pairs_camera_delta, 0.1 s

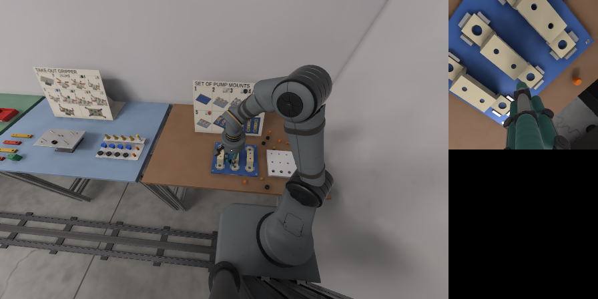R 36 57 757, 0 56 83, 99 14 -9, 21. Base. Head 5 56. Camera 1586, 0 -56 -83

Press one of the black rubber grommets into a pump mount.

position x=-17 y=-42 z=+14 rotation rx=+0.5 ry=-6.7 rz=-10.0 grip=-1 | base forward=+0 left=+0 turn_left=+0.0
